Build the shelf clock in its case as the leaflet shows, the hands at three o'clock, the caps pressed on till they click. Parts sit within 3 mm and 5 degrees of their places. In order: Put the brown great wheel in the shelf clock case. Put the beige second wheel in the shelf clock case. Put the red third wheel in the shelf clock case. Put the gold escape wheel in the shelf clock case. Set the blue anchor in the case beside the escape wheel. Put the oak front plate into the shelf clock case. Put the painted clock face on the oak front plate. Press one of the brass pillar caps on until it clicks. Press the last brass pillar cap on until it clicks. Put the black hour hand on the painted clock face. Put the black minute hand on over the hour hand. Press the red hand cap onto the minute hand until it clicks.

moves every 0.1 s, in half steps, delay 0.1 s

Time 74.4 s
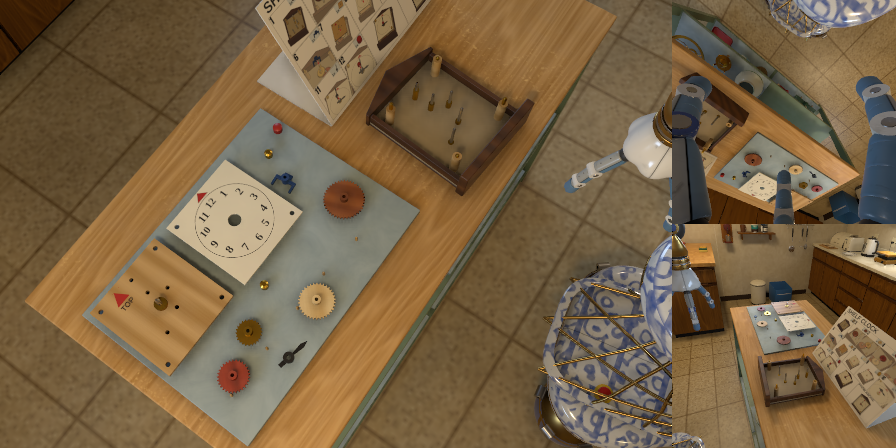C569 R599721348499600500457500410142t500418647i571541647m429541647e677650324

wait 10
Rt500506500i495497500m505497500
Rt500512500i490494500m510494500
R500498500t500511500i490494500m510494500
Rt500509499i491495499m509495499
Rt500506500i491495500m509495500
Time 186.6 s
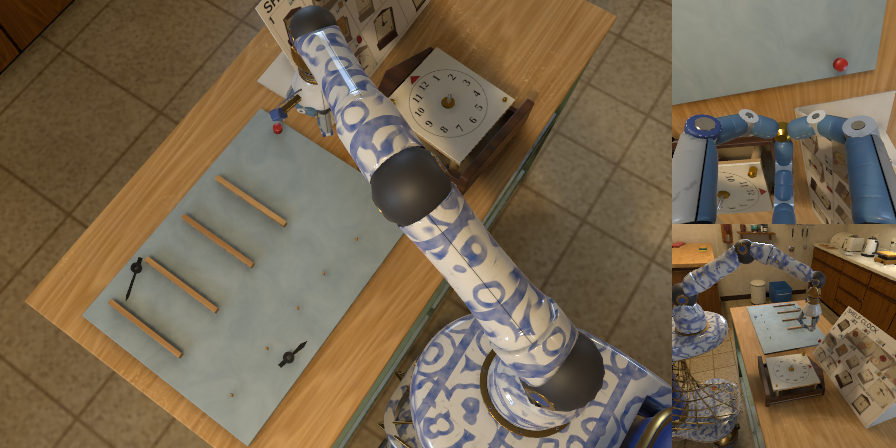C569 R493770406499600502477498597010t500485631i511506632m489506632e521686331

R606500518500506497500
R606498518500506497500
R603498518498504499500
R602500520500504500500
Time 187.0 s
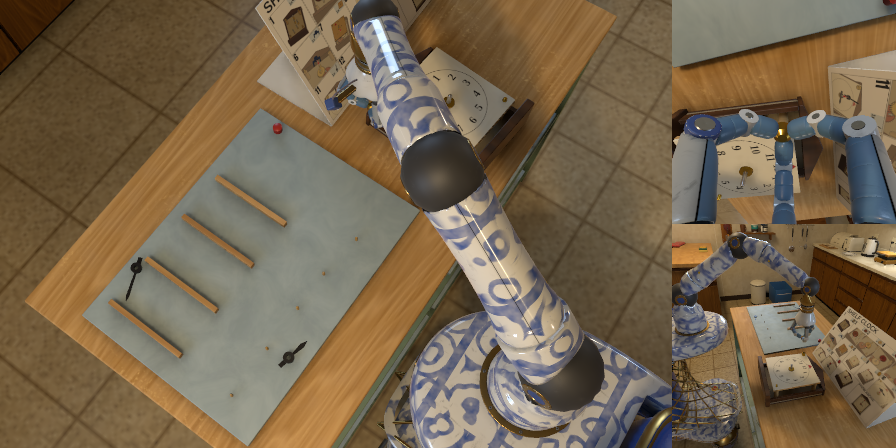C569 R516770410500600501480499598010t500485631i511506632m489506632e530680333

R604500521500504500500
R603500518498504499500
R603500518498506499500
R605498520500506500500e534500519
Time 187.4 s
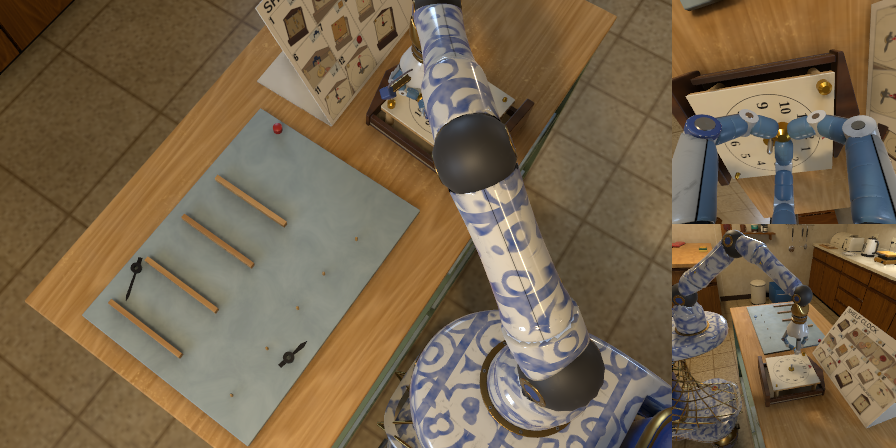C569 R539770414500600501484499599010t500485631i511506632m489506632e539678337

R605498520500504500500
R605500520501504498500
R602504520501506498500
R596516517
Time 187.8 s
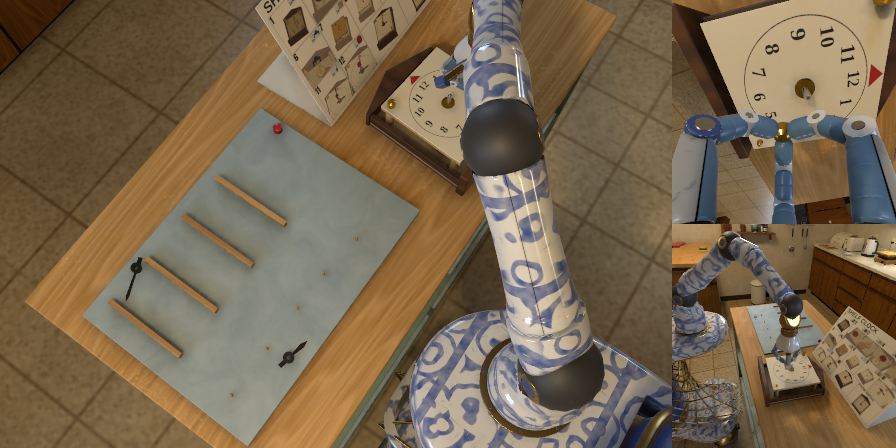C569 R563770418500600502488498599010t500485631i511506632m489506632e548679342

R582528516500504500500
R552536511
R523536504
R507522501
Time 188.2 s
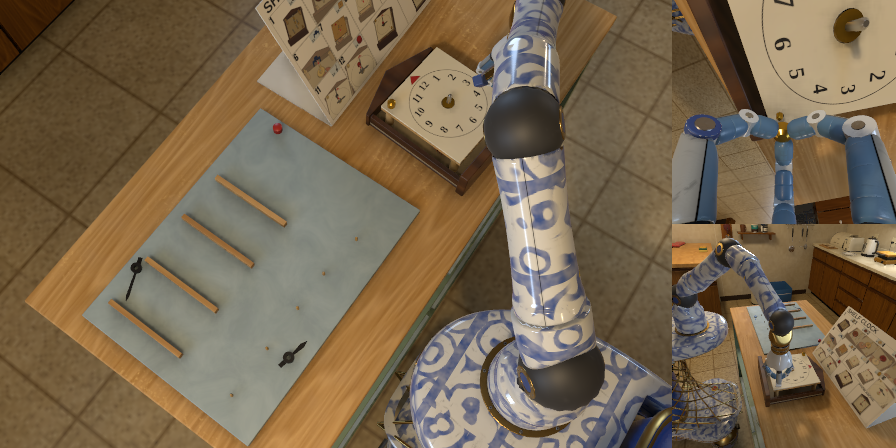C569 R575778420500600501489499599010t500485631i511506632m489506632e553683348

R503506500
hold
hold
R501506498
R503512497498500499500
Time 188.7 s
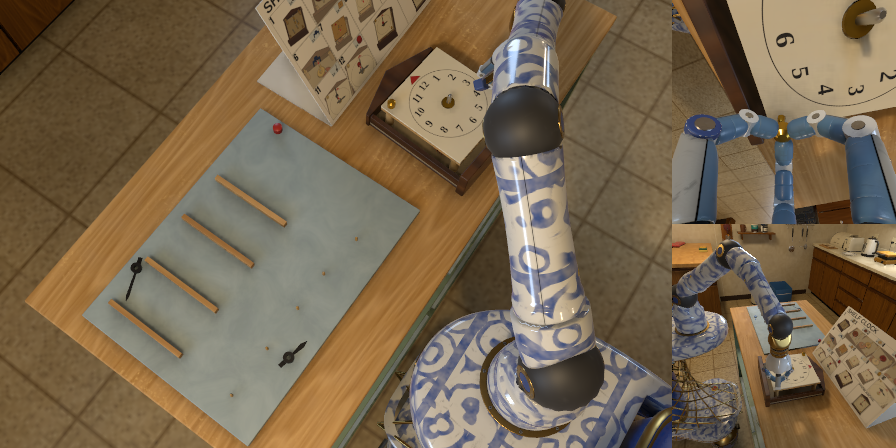C569 R575779420500600502489498599010t500485631i511506632m489506632e553683348

R500514497i489492491m511493492
R498514499
R500514500
R500514500
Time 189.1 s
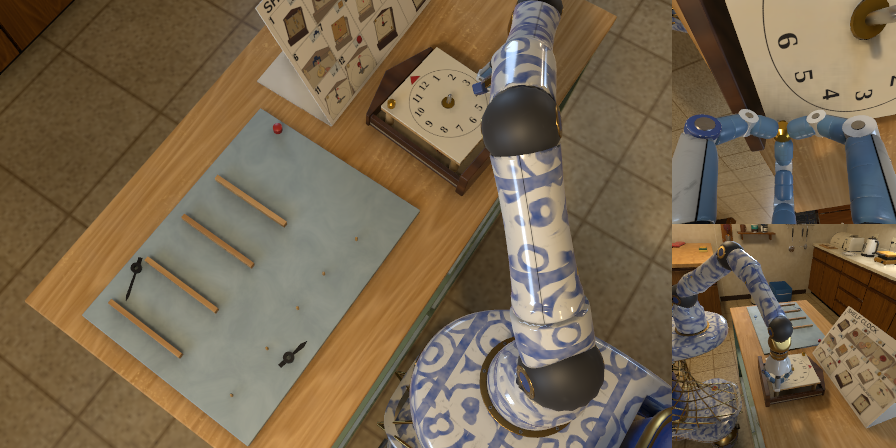C569 R576782419501600501489499599010t500485631i511506632m489506632e553685349

R500514500
R500512500
R500512500
hold
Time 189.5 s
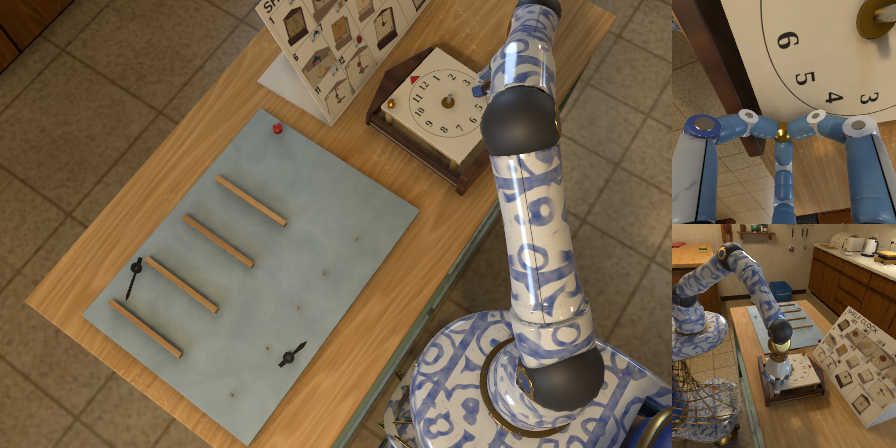C569 R576783420501600501489499599010t500485631i511506631m489506631e553685349

R498508499
R498504499
R498498499
R498492499
R498492499
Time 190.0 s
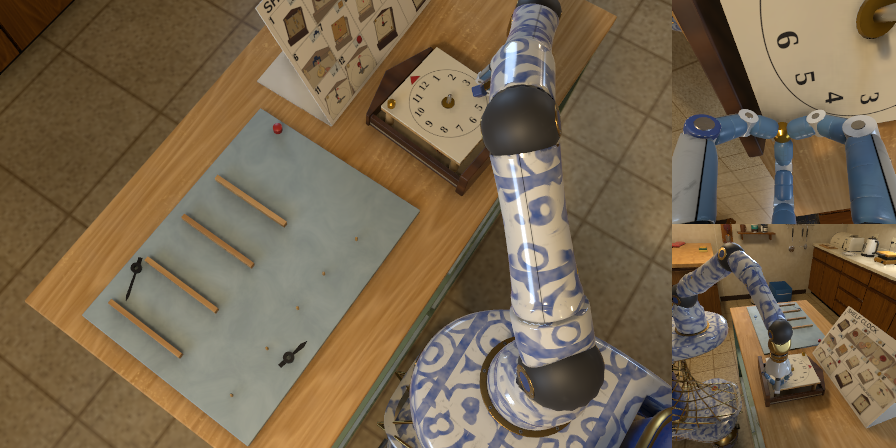C569 R576783420501600501489499599010t500485631i511506632m489506632e553685349

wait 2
Rt500504498i494496496m506496496
Rt500500499i499500500m501500500
Rt500499500i501500500m499500500
Rt500498499i501501499m499501499
R500496500t500498500i502501499m499501499
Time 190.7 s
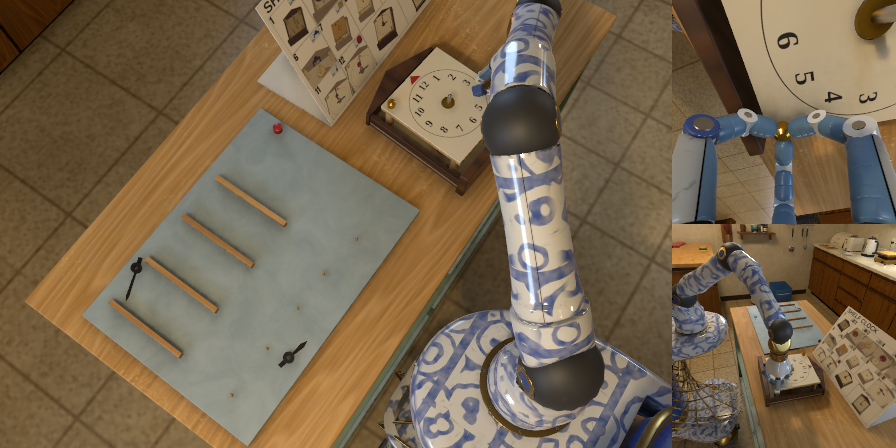C569 R575783420501600501489499599014t500484632i512507633m487507633e553685349

Rt500497500i502501500m498501499
Rt500494500i507504500m493504499
Rt500495501i507504500m494503500
hold
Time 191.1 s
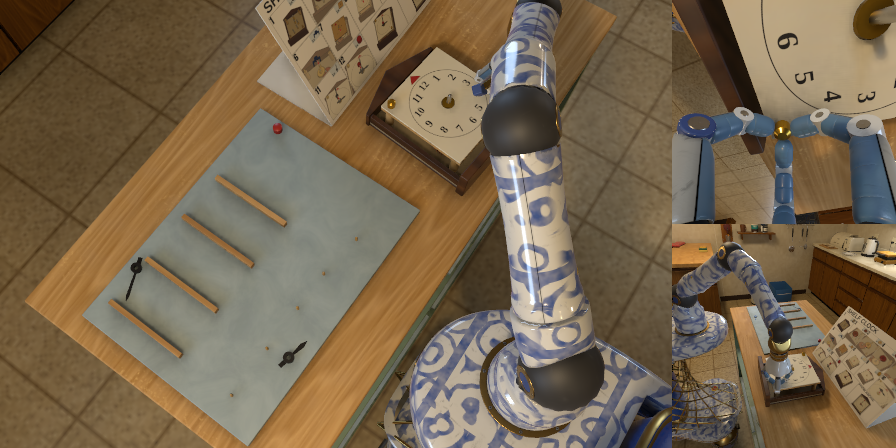C569 R575782420501600501489499599024t500479632i516509632m483510632e553684349

hold
hold
hold
hold
R500476500
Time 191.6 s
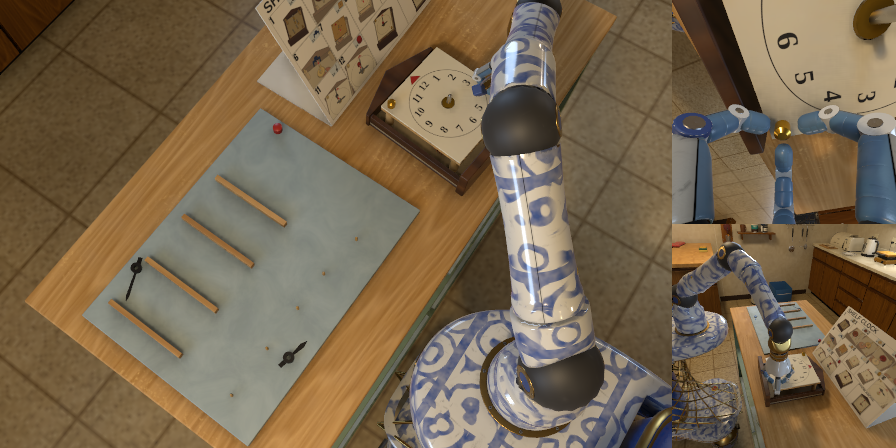C569 R575782420501600501489499599030t500477633i520511632m480511632e553684349

R495454493
R475448468500496500500
R454452444500492500500
R437468426500490500500
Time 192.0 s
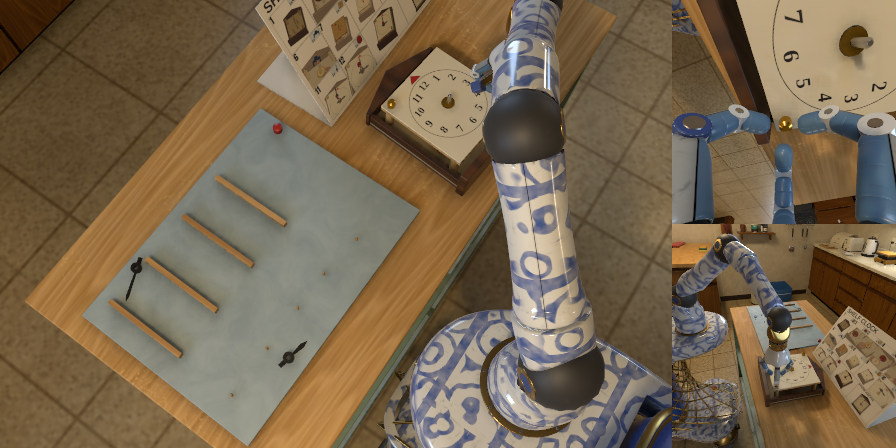C569 R570772413500600502486498599030t500477633i520511632m480511632e551676341

R432488417498490499500
R427498413497488500500e471458433
R427498413497488500500
R427498413497488500500
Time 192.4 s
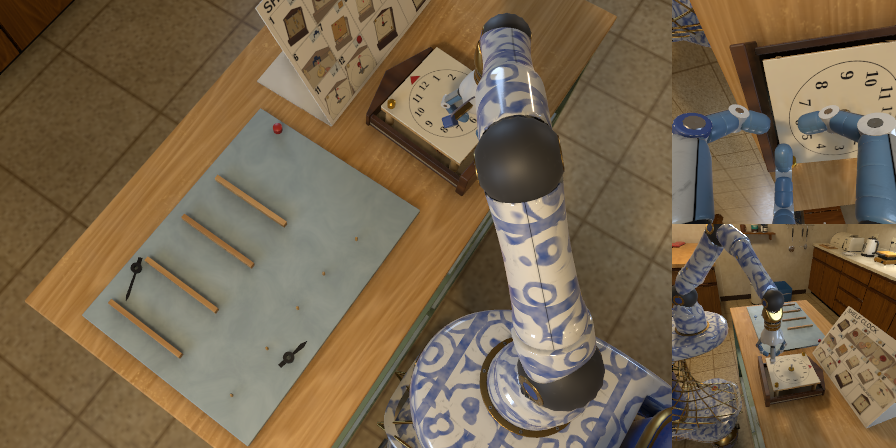C569 R554770395500600502478498598030t500477633i520511632m480511632e545665325

R427500413497488500500
R429500414497488500500
R429500414498488499500
R429500414498490499500
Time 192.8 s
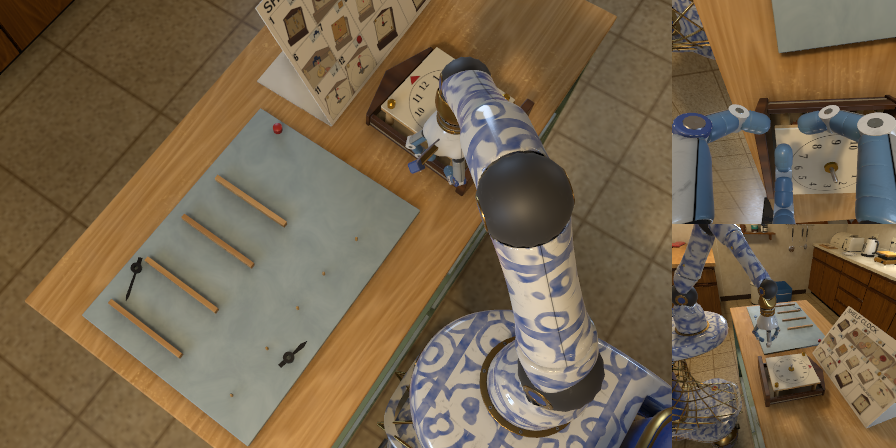C569 R538770377500600502469498595030t500477633i520511632m480511632e545659311

R429500414499490502500
R430500416499488502500
R430498416497488500500
R430498416497488500500
